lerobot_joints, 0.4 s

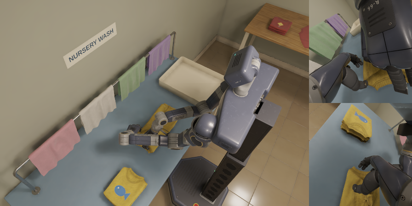R joints -40 31 -17 63 17 -67 -19, 374 201 865, -5 -16 -99, 31 94 -16, 58, tips 15 10 124, 24 83 125, 6 83 125, -10 40 66, -21 40 59. L joints -6 30 42 63 25 -98 -103, 498 201 864, 4 -16 -99, -28 95 -16, 52, tips 15 -13 125, 24 -80 125, 6 -80 125, -10 -40 66, -22 -39 59. Torso joints 699. Base. Camera -16 781 2218, 34 -51 -79, -82 -58 3
{"right_j1.pos": -39.7, "right_j2.pos": 31.5, "right_j3.pos": -17.1, "right_j4.pos": 62.8, "right_j5.pos": 17.2, "right_j6.pos": -66.6, "right_j7.pos": -18.6, "right_grip.pos": 60, "right_thumb_x.pos": 15.2, "right_thumb_y.pos": 10.3, "right_thumb_z.pos": 124.0, "right_index_x.pos": 23.7, "right_index_y.pos": 83.0, "right_index_z.pos": 125.3, "right_middle_x.pos": 6.1, "right_middle_y.pos": 83.1, "right_middle_z.pos": 125.0, "right_ring_x.pos": -9.6, "right_ring_y.pos": 40.2, "right_ring_z.pos": 65.6, "right_little_x.pos": -21.1, "right_little_y.pos": 39.6, "right_little_z.pos": 59.0, "left_j1.pos": -5.7, "left_j2.pos": 30.1, "left_j3.pos": 42.0, "left_j4.pos": 62.9, "left_j5.pos": 25.3, "left_j6.pos": -98.0, "left_j7.pos": -102.8, "left_grip.pos": 54, "left_thumb_x.pos": 14.8, "left_thumb_y.pos": -13.1, "left_thumb_z.pos": 124.6, "left_index_x.pos": 24.0, "left_index_y.pos": -80.2, "left_index_z.pos": 125.5, "left_middle_x.pos": 6.4, "left_middle_y.pos": -80.1, "left_middle_z.pos": 125.2, "left_ring_x.pos": -9.9, "left_ring_y.pos": -39.9, "left_ring_z.pos": 66.3, "left_little_x.pos": -21.5, "left_little_y.pos": -38.6, "left_little_z.pos": 59.2, "t1.pos": 698.7, "forward.pos": 0.0, "left.pos": 0.0, "turn_left.pos": 0.0}

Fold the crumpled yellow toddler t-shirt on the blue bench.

{"right_j1.pos": -40.1, "right_j2.pos": 31.7, "right_j3.pos": -17.4, "right_j4.pos": 57.3, "right_j5.pos": 19.1, "right_j6.pos": -61.6, "right_j7.pos": -22.5, "right_grip.pos": 60, "right_thumb_x.pos": 15.3, "right_thumb_y.pos": 10.3, "right_thumb_z.pos": 124.0, "right_index_x.pos": 23.7, "right_index_y.pos": 83.2, "right_index_z.pos": 125.3, "right_middle_x.pos": 6.1, "right_middle_y.pos": 83.1, "right_middle_z.pos": 124.9, "right_ring_x.pos": -9.6, "right_ring_y.pos": 40.1, "right_ring_z.pos": 65.6, "right_little_x.pos": -20.9, "right_little_y.pos": 39.6, "right_little_z.pos": 59.1, "left_j1.pos": -3.4, "left_j2.pos": 30.7, "left_j3.pos": 41.1, "left_j4.pos": 56.5, "left_j5.pos": 24.9, "left_j6.pos": -95.3, "left_j7.pos": -107.5, "left_grip.pos": 54, "left_thumb_x.pos": 14.9, "left_thumb_y.pos": -12.9, "left_thumb_z.pos": 124.4, "left_index_x.pos": 24.0, "left_index_y.pos": -80.2, "left_index_z.pos": 125.4, "left_middle_x.pos": 6.4, "left_middle_y.pos": -80.2, "left_middle_z.pos": 125.1, "left_ring_x.pos": -10.0, "left_ring_y.pos": -39.8, "left_ring_z.pos": 66.3, "left_little_x.pos": -21.1, "left_little_y.pos": -38.6, "left_little_z.pos": 59.0, "t1.pos": 698.7, "forward.pos": 0.1, "left.pos": 0.2, "turn_left.pos": 0.0}
